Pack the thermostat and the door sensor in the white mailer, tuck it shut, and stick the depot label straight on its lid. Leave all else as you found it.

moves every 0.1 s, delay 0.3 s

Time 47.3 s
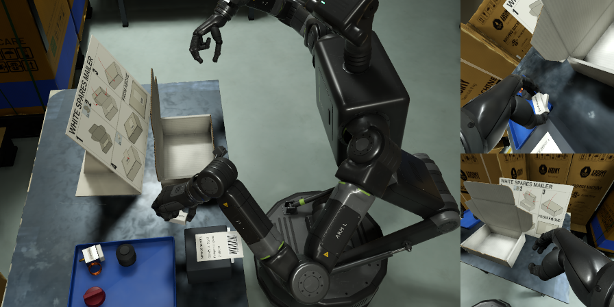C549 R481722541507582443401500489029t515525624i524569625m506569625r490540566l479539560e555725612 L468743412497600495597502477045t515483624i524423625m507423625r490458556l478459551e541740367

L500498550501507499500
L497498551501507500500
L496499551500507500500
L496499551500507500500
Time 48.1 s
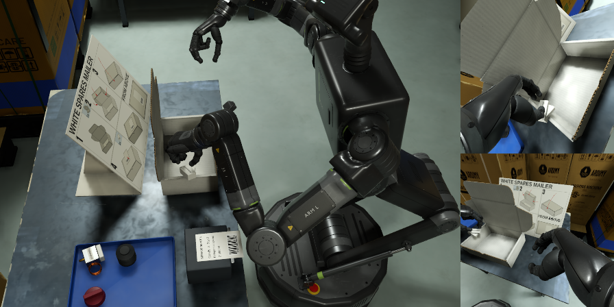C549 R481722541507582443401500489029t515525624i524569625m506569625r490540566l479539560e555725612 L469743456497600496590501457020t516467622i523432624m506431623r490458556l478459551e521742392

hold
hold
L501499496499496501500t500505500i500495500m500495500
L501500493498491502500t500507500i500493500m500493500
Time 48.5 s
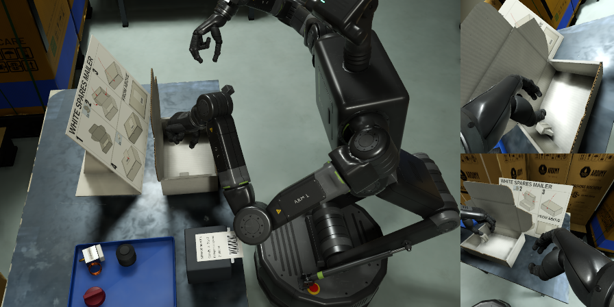C549 R481722541507582443401500489029t515525624i524569625m506569625r490540566l479539560e555725612 L467743471496600496587501451030t515476624i523430625m506430625r490460564l479461558e515739401

L501501489498487503500
L501503485498484503500
R501498499 L500503484498483504500
L500503483497482504500
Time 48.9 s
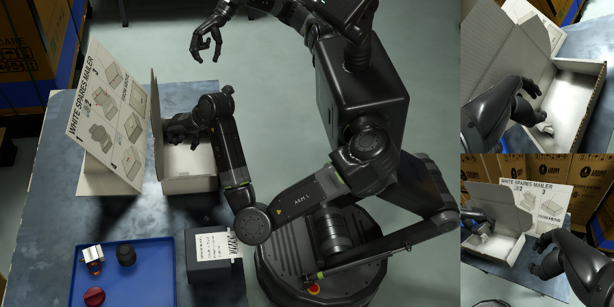C549 R481722541507582443401500489029t515525624i524569625m506569625r490540566l479539560e555725612 L467743470495600495590502456039t515480625i523426625m506426625r490460566l479461560e516740401

L500506482497482504500
L500508482497483504500
L501512484498485503500
L501515488498488502500
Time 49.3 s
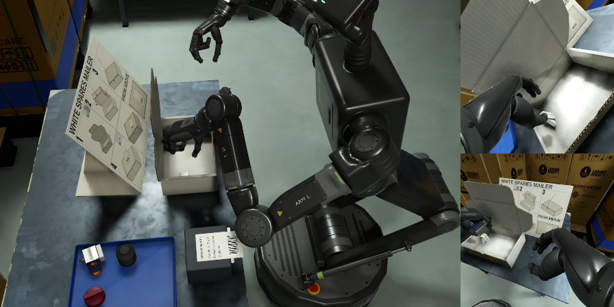C549 R481722541507582443401500489029t515525624i524569625m506569625r490540566l479539560e555725612 L467744463492599490598506480045t515483625i523423625m506423625r490460566l479461560e517741400

L501522491499493501500
L501527492
L502522494
L502513497
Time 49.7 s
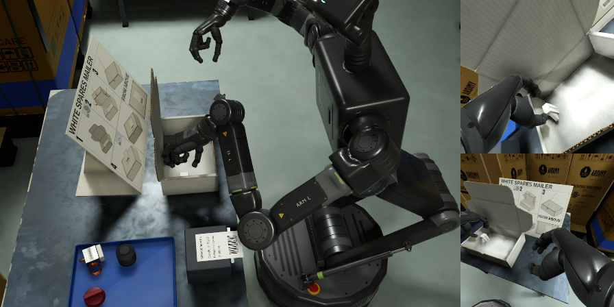C549 R481722541507582443401500489029t515525624i524569625m506569625r490540566l479539560e555725612 L467750456490598485599510502046t515483625i523423625m506423625r490460566l479461560e519744399

L501505499
hold
hold
Lt500496500i500502500m500503500
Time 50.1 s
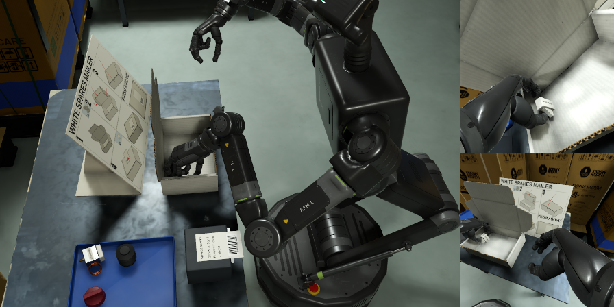C549 R481722541507582443401500489029t515525624i524569625m506569625r490540566l479539560e555725612 L467759454490598484599510504046t515483625i523423625m506423625r490460566l479461560e523748397

Lt500490500i500508500m500508500
Lt500487500i500512500m500512500
Lt500488500i500512500m500512500
Lt500498500i500503500m500502500
Lt501495498i500501499m500501499r500500499l500500499
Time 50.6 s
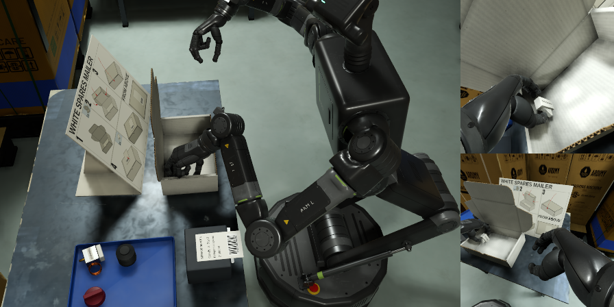C549 R481722541507582443401500489029t515525624i524569625m506569625r490540566l479539560e555725612 L467759454490598484599510504039t515480625i523425625m506426625r490460566l479461560e524748397

Lt501488496i499503498m500503498r500500497l500500497
Lt502483495i499507498m500507497l501500497
L501498500t501486496r500500497
L500491505t501486496i499508498m499508497r500500497l501499497
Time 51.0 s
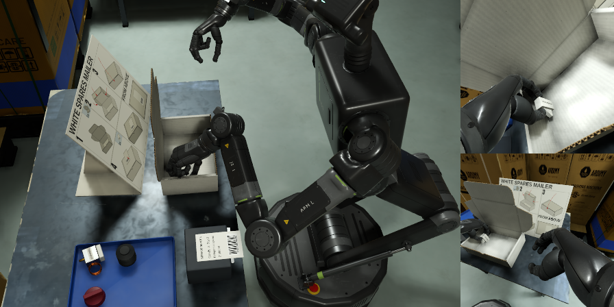C549 R481722541507582443401500489029t515525624i524569625m506569625r490540566l479539560e555725612 L467759454490598484599510504025t515473625i524433625m506433625r490460566l479461560e523748397

L500485510i499508498e489491510
L500488507r500500497
Lm500507498r500499497l500500498
L501499499
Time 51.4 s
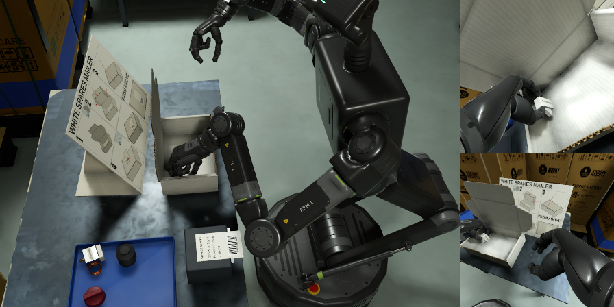C549 R481722541507582443401500489029t515525624i524569625m506569625r490540566l479539560e555725612 L467758455490598484599510504021t515470624i523434625m506434624r490460562l479461556e523748398

Lt501485496r500499497l500500498
L501499500
L501499503504500500500
L500499506509500500500r500499499l500499499
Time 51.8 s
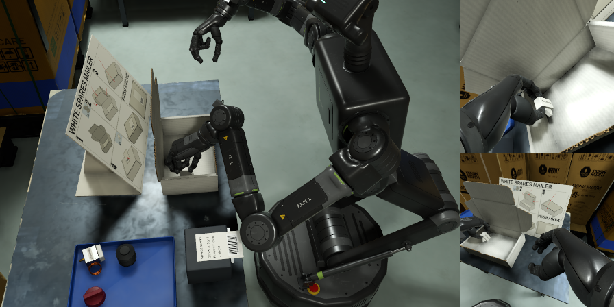C549 R481722541507582443401500489029t515525624i524569625m506569625r490540566l479539560e555725612 L466756457490598484599510504021t515470624i523434625m506434625r490459559l479460553e520746399

L500499510514500501500
L500500513517500501500
L499500514518500501500r500499499l500499499
L499500514519500501500
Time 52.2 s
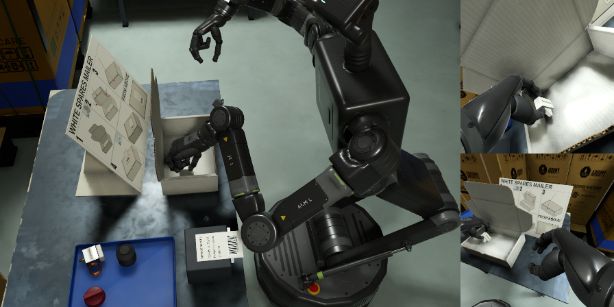C549 R481722541507582443401500489029t515525624i524569625m506569625r490540566l479539560e555725612 L466756459490599490599510504021t515470624i523434625m506434625r490459557l479460552e521747400

L499500514519500501500
L500501515519500500500
L500501515519500500500
L499502514518500501500e515514501
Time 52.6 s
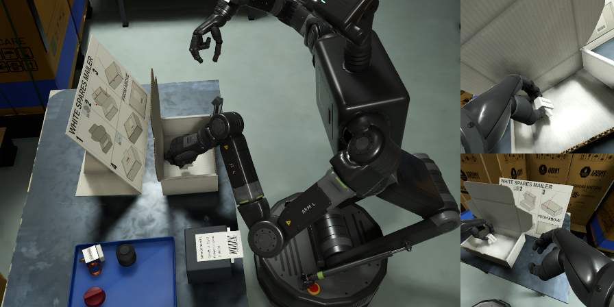C549 R481722541507582443401500489029t515525624i524569625m506569625r490540566l479539560e555725612 L465756466489598516599510507021t515470624i523434625m506434625r490458556l478458551e526753400

L499502515519500501500e516514502
L499502515519499501500
L500502515519500501500
L500503514518500501500
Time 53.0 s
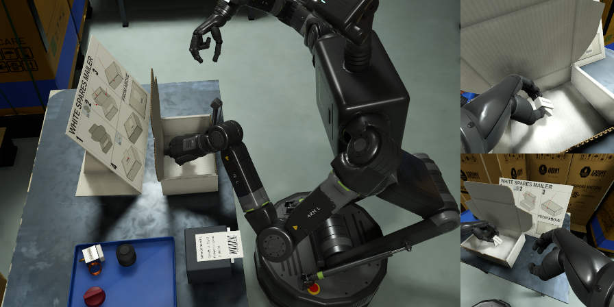C549 R481722541507582443401500489029t515525624i524569625m506569625r490540566l479539560e555725612 L465757474488590542599509509021t515470624i523434625m506434625r490457556l478458551e533760401

L500506512514500500500
L500509509509500500500
L500511506
L501511503
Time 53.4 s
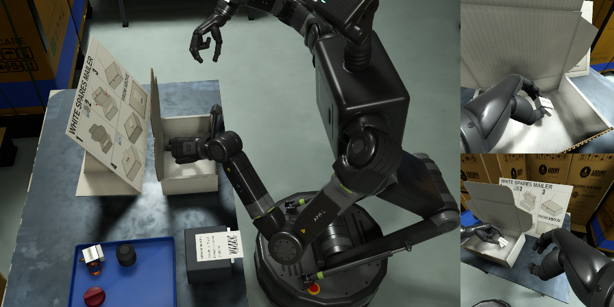C549 R481722541507582443401500489029t515525624i524569625m506569625r490540566l479539560e555725612 L464757481487575565599507512021t515470624i523434625m506434625r490457556l478458551e540766404

L501509500
L501505497t500489497i500506499m500505498
Lt500496499i500502499m500502499
Lt500501500i500499500m500499500
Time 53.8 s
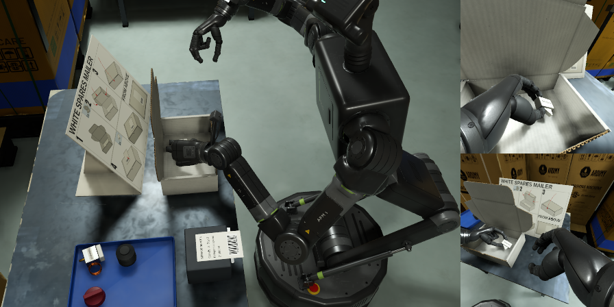C549 R481722541507582443401500489029t515525624i524569625m506569625r490540566l479539560e555725612 L464762485487569571599506512021t515470624i523434625m506434625r490457556l478458551e544769406

Lt500501500m500499500
Lt500502500i500498500m500498500
Lt500502500i500497500m500498500
L501499499t500507500i500494500m500495500r500501502l500501501
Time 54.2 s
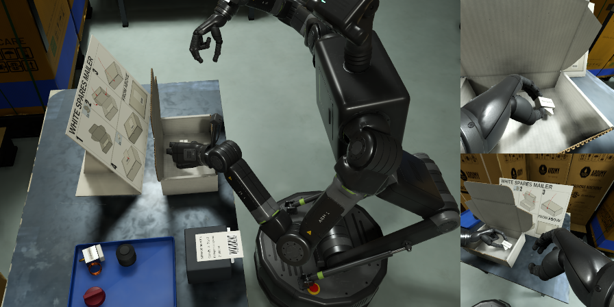C549 R481722541507582443401500489029t515525624i524569625m506569625r490540566l479539560e555725612 L464763484487569571599506512023t515471624i524433625m506433625r490457556l478458551e545770405

Lt500510500i500492500m500493500r500503503
Lt500508500i500495500m500493500r500502506l500501504
Li500497500m500496500l501503505
Lr500500503l501501506
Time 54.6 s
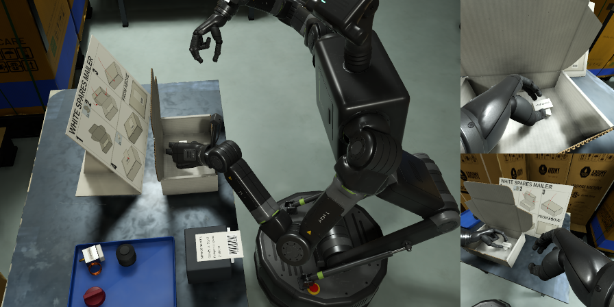C549 R481722541507582443401500489029t515525624i524569625m506569625r490540566l479539560e555725612 L464764484487570571599506512029t515474624i524430625m506430625r490458556l478458551e545770405

Lr500500502
Lr500500502l500499503
Lr500500502l500500502
Lr500500502
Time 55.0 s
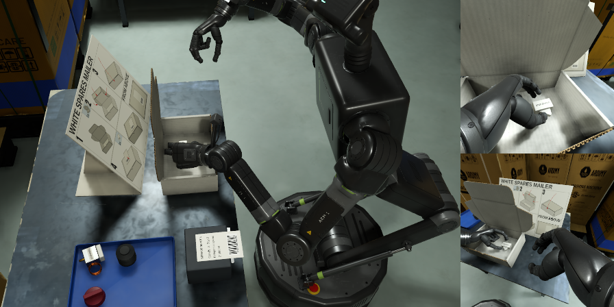C549 R481722541507582443401500489029t515525624i524569625m506569625r490540566l479539560e555725612 L464764484487570571599506512043t515482624i524424625m506424625r490460562l478461556e545770405

Lr500500502
hold
L501497499
L501489497496499500500
L502478494491499500500
L503465491486500499500
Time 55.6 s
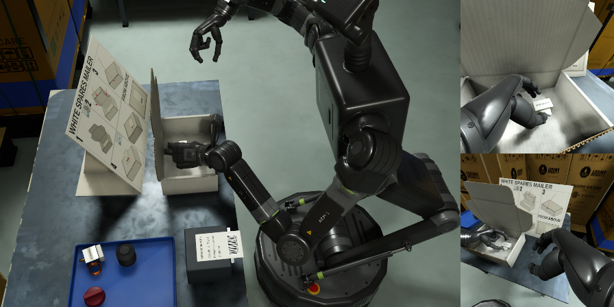C549 R481722541507582443401500489029t515525624i524569625m506569625r490540566l479539560e555725612 L464764484487570571599506512043t515482624i524424625m506424625r490460565l478461559e545770405

L503459488483501498500t500503500i500497500m500497500e456466495
L503459483482500498500t500508500i500492500m500492500e457460491
L504465475483499498500m500493500
L506475466488498498500t500505500
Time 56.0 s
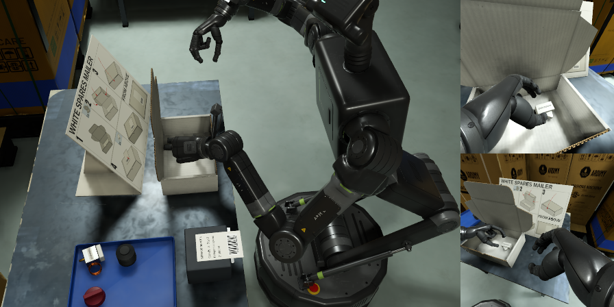C549 R481722541507582443401500489029t515525624i524569625m506569625r490540566l479539560e555725612 L464755482487578562599507513043t515482624i524424625m506424625r490460566l478461559e538765406

L507486458493497499500
L508494452496496499500
L508498448497496499500
L508499447497496499500
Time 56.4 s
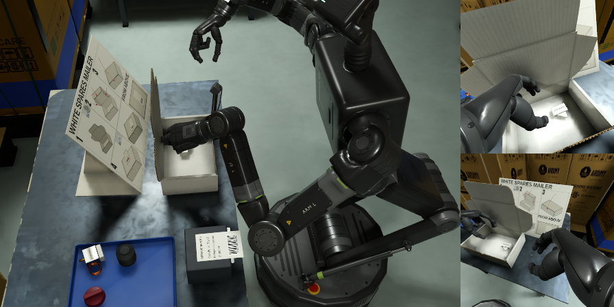C549 R481722541507582442401500489029t515525624i524569625m506569625r490540566l479539560e556725612 L466742471489590542599506513058t515490624i524417625m506417625r490460566l478461559e525752400

L507499447496496500500
L503499448496496500500
L498499449497495499500e519491468
L490500451497495499500
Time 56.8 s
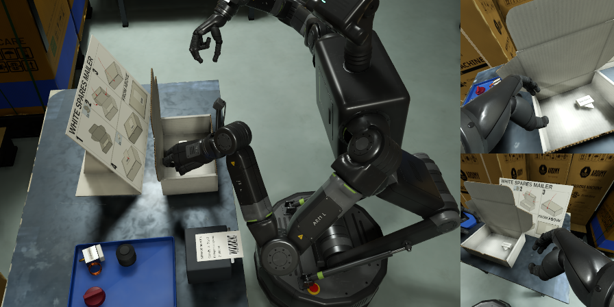C549 R481722541507582443401500489029t515525624i524569625m506569625r490540566l479539560e556725612 L469740449488592537598506518058t515490624i524416625m506417625r490460566l478461559e532751387

L482500454496496499500
L474500456496496500500
L469500459497495500500
L466500459496495500500
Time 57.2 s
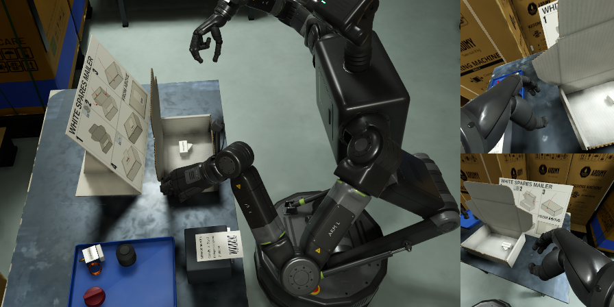C549 R481722541507582442401500489029t515525624i524569625m506569625r490540566l479539560e555725612 L469741427486594531597506525058t515490624i524416625m506417625r490460566l478461559e540748374

L464500461496495500500
L462500465496495500500
L459501470496495500500
L456500478496495500500
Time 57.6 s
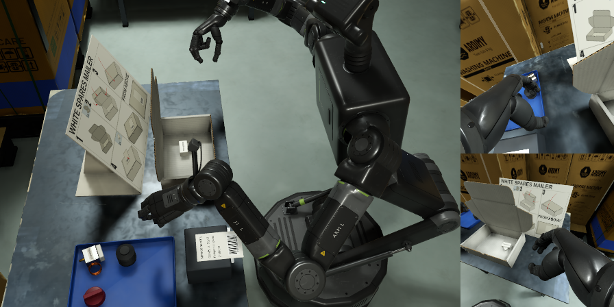C549 R481722541507582443401500489029t515525624i524569625m506569625r490540566l479539560e555725612 L456741409485596525595506530058t515490624i524416625m506417625r490460566l478461559e540743370

L453499485496495500500
L450499491496495501500
L450499495496496501500
L456498497497496501500
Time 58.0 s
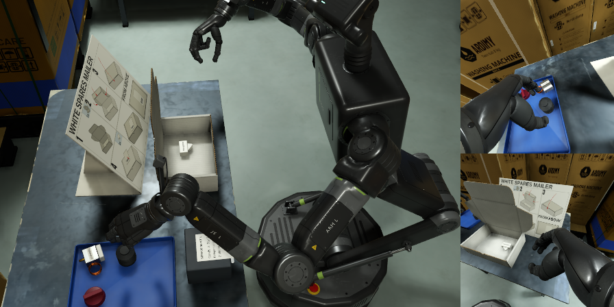C549 R481722541507582443401500489029t515525624i524569625m506569625r490540566l479539560e555725612 L438742395485597519593507537058t515490624i524416625m506417625r490460566l478461559e532737373

L468498499497497501500
L483498500498498501500
L495498501
hold
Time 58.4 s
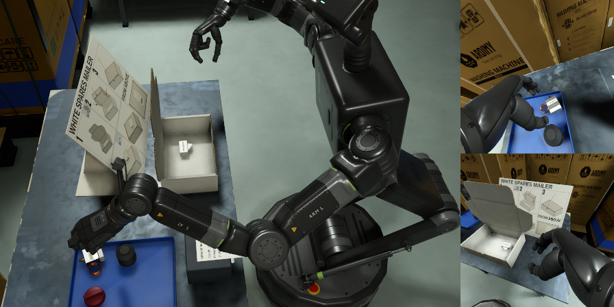C549 R481722541507582443401500489029t515525624i524569625m506569625r490540566l479539560e555725612 L418742391485598514591508542058t515490624i524416625m506417625r490460566l478461559e519729383

hold
hold
hold
L501520500500499500500
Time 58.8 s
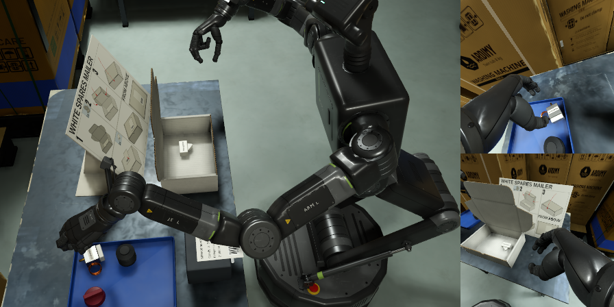C549 R481722541507582443401500489029t515525624i524569625m506569625r490540566l479539560e555725612 L413742391484598512590509543058t515490624i524416625m506417625r490460566l478461559e516726386

L502540500
L502544500500499499500
L501534500
L501527500e505509501
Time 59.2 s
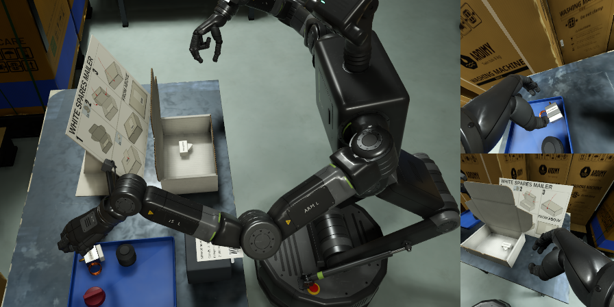C549 R481722541507582443401500489029t515525624i524569625m506569625r490540566l479539560e555725612 L413747391484598512589509544058t515490624i524416625m506417625r490460566l478461559e516727386

L502522500e504507500
L501511499
hold
hold
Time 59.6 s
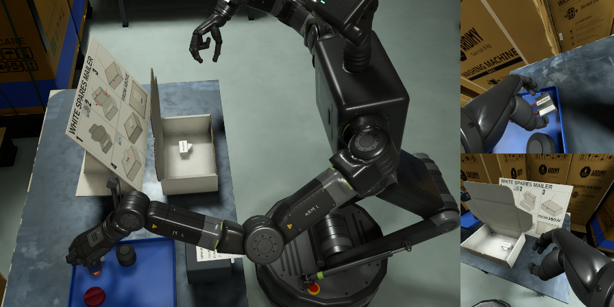C549 R481722541507582443401500489029t515525624i524569625m506569625r490540566l479539560e555725612 L413762391485598512589508544058t515490624i524416625m506417625r490460566l478461559e519734387

Lt500496500i500504500m500503500
Lt500490500i500509500m500508500
Lt500487500i500513500m500512500
Lt500497500i500504500m500505500
Lt500496499m500500499
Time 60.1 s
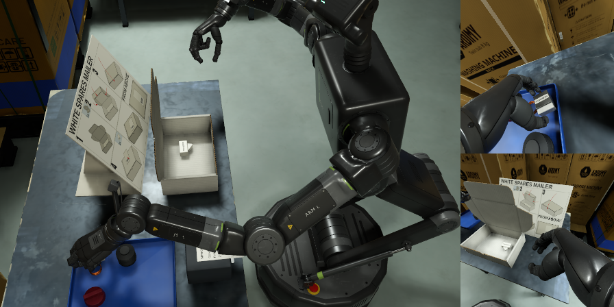C549 R481722541507582443401500489029t515525624i524569625m506569625r490540566l479539560e556725612 L413764391485598512589509544055t515488624i524418625m506418625r490460566l478461559e520735387

Lt501488498i499502500m500502499r500500497l501500498
L501497500t502482497i499506499m500505498
L501485500t502484497i499507499m500507498r500500497l501499497
L501472499t501484497i500510499m499510498r500500497
L501465499r500500497l501500498
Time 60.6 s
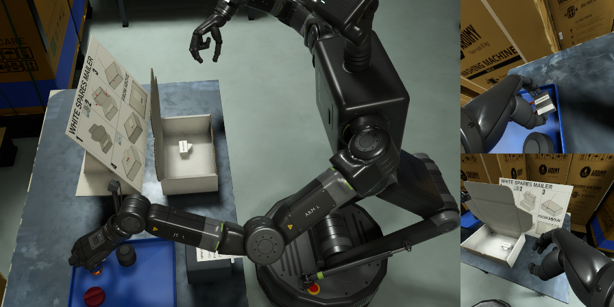C549 R481722541507582443401500489029t515525624i524569625m506569625r490540566l479539560e556725612 L413764391485598512589509544045t515483624i524423625m506423625r490460565l478461559e520735387

L501465499r500500497l500500498
L501466499m500508498r500500497l500500498
L501468500
L501480500r500499498l500499498
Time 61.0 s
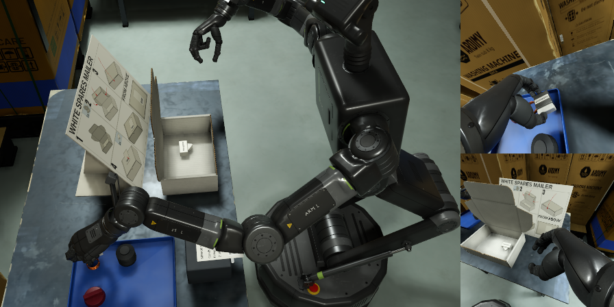C549 R481722541507582443401500489029t515525624i524569625m506569625r490540566l479539560e556725612 L413755391485598512589509544043t515481624i524423625m506423625r490460561l479460556e518732387

L501492500
hold
Lr499499498l500499498
L503499499
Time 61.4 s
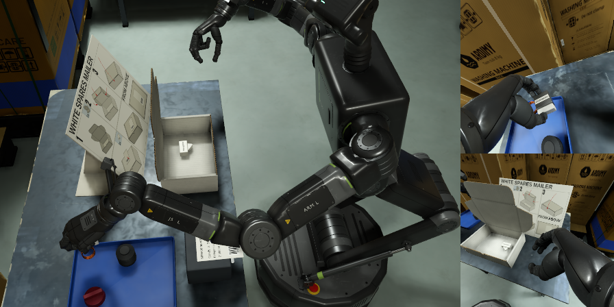C549 R481722541507582443401500489029t515525624i524569625m506569625r490540566l479539560e556725612 L413743391485598512589509544043t515482624i524424625m506423625r490460558l479460554e516726387

L513499500500502500500
L525499501500505500500r500498499
L539498502500508500500e525518474
L548498504501511500500e532518469
L551499507501512500500
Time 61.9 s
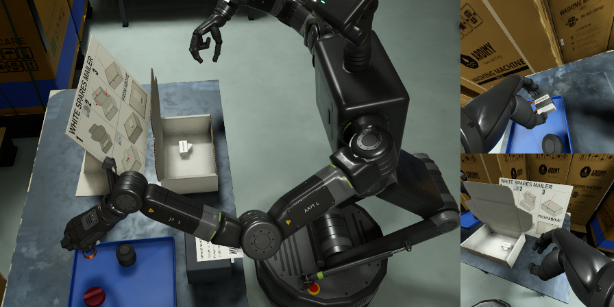C549 R481722541507582443401500489029t515525624i524569625m506569625r490540566l479539560e556725612 L415743392485598512590508543043t515482624i524424625m506423625r490459556l478458551e517728385

L549498511500512500500
L546498518500512499500
L542497524501512499500
L540497531501512499500
